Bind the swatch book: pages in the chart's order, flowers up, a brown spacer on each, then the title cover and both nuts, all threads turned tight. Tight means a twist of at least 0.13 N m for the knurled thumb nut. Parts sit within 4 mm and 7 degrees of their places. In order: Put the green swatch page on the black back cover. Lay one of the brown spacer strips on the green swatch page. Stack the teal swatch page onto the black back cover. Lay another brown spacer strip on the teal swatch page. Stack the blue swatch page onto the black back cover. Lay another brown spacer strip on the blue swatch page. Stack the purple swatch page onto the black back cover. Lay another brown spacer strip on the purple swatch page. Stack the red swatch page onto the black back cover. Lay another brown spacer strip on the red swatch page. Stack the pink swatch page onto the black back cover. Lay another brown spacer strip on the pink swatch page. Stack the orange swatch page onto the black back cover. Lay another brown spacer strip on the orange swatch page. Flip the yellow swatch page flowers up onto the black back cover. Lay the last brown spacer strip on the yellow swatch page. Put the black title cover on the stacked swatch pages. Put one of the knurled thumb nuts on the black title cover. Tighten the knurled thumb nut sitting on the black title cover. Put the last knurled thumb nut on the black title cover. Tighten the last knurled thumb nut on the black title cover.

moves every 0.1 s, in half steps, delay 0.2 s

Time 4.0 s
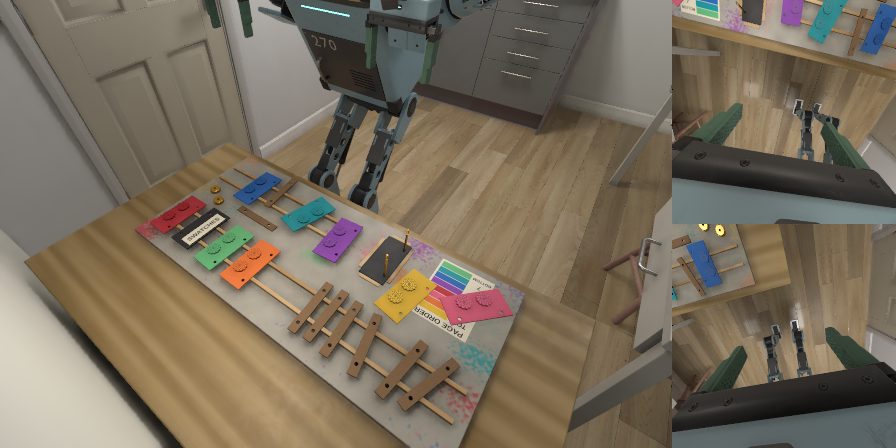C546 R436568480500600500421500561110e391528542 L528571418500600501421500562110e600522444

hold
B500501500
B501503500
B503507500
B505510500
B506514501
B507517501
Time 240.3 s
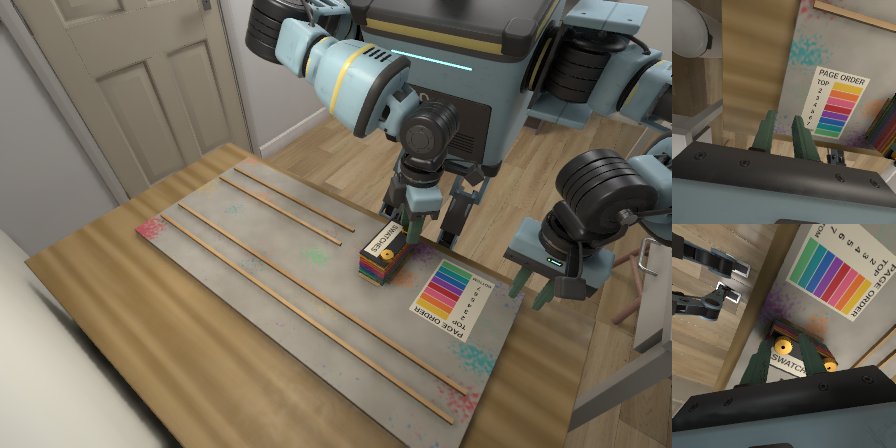C546 R533622363500600499531499405039e474546410 L570619323499600500422500562024e648564334

R498500501501386502500
R500500500501386502500
R500500500500386500500
R500500500500386500500
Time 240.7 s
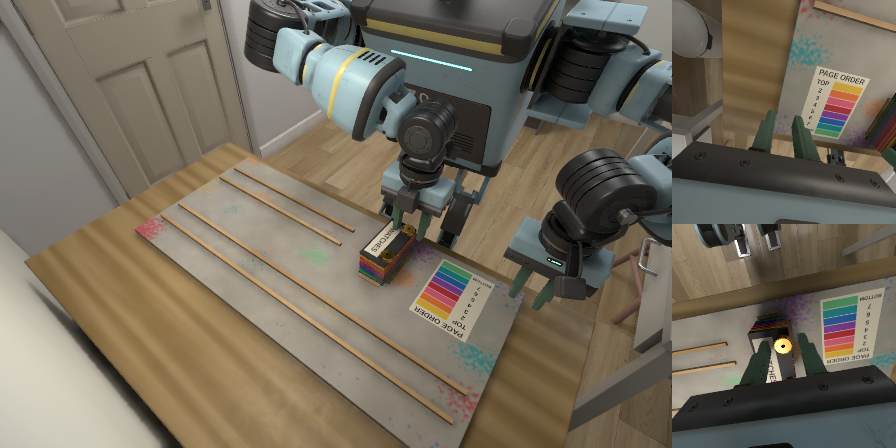C546 R533622363501600499588499453039e473550409 L570619323499600500422500562024e648564334

R498502501500386500500
R501502502500386500500
R500500500501386502500
R500500500501386502500e503506498
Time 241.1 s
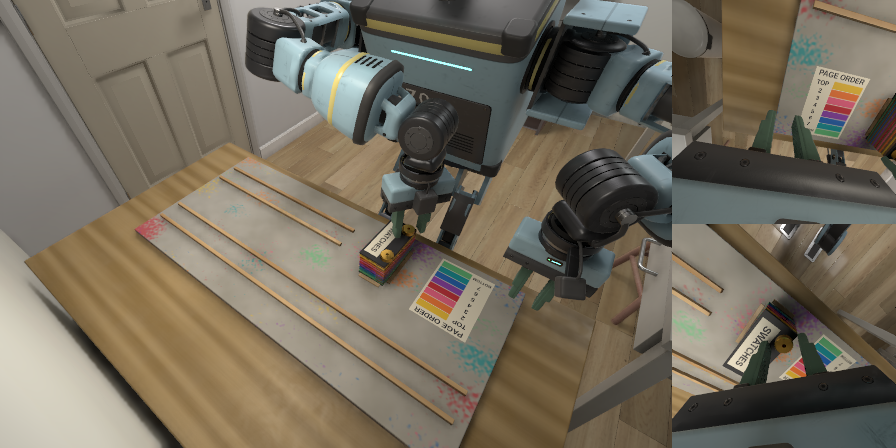C546 R533622363501600500589499545039e471554409 L570619323499600500422500562024e648564334

R500500500500386500500
R500500500500386500500
R500500500501386502500
R500500500501384502500
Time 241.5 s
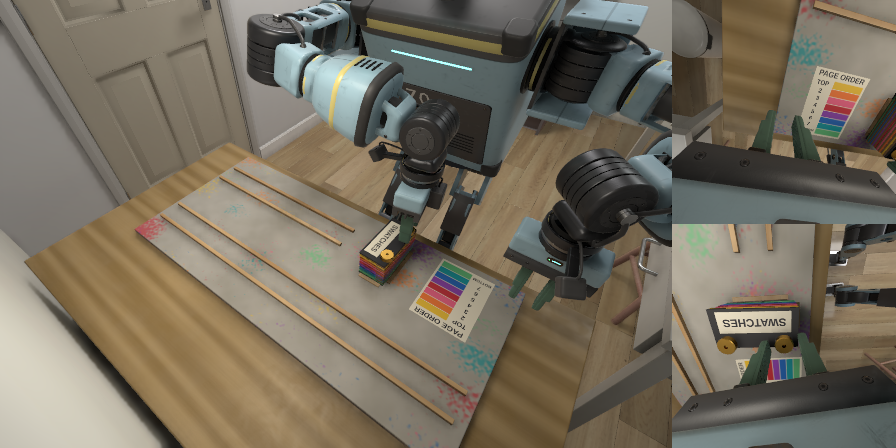C546 R533622363500600500524500597039e471556409 L570619323499600500422500562024e648564334

R500500500501380502500
R498500501501380502500
R500500500503380500500
R500500500502380499500e502498499
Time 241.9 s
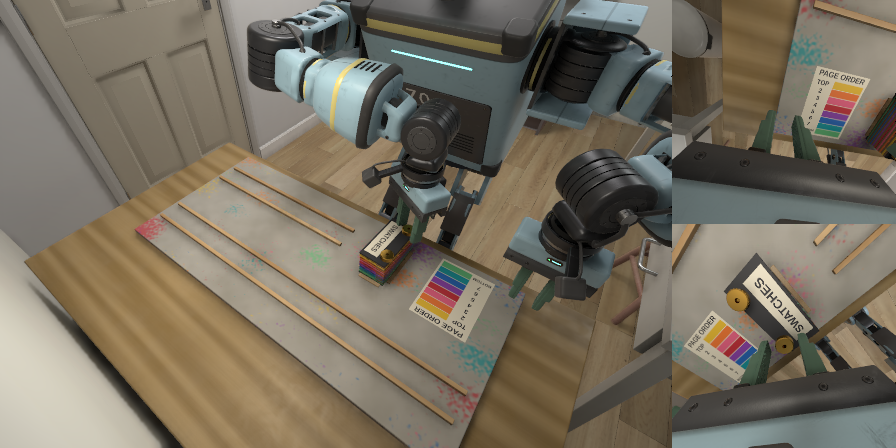C546 R533622363499600500450499587039e472557409 L570619323499600500422500562024e648564334

R500500500500382500500
R500500500500384500500
R500502500501422502478
R500502500500512500500
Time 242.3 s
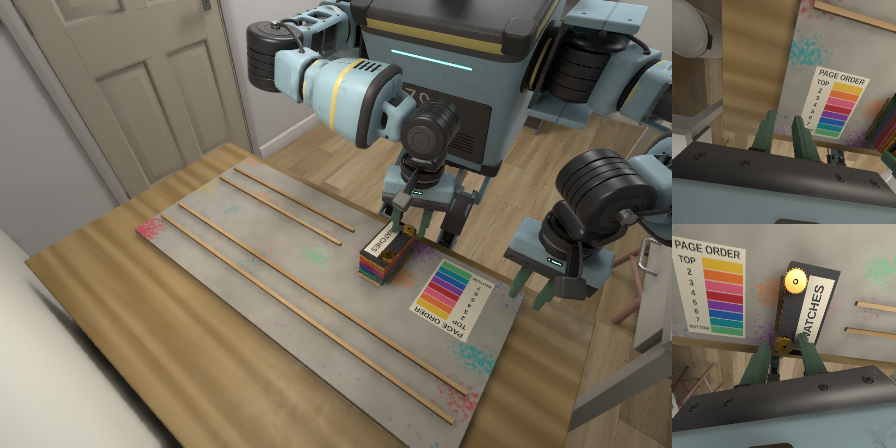C546 R533622363499600499400499504039e471558409 L570619323499600500422500562024e648564334

R500500500500586500500
R500500500500616500500
R500502500499620498500
R500502500499620498500
